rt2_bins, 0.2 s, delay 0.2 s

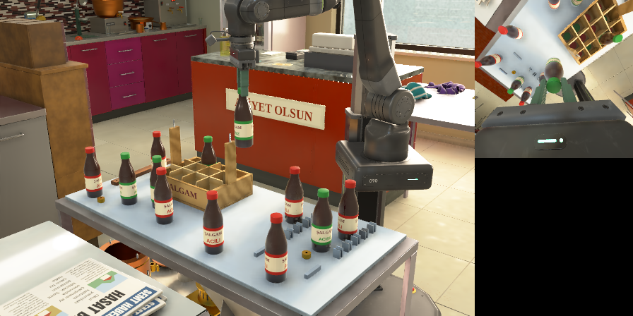R 260 -496 402, 0 0 -100, -98 -18 0, 28. Base. Camera 1703 -574 724, -94 4 -34, 5 100 -2

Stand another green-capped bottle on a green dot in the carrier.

0 95 117 139 128 128 110 255 128 128 128
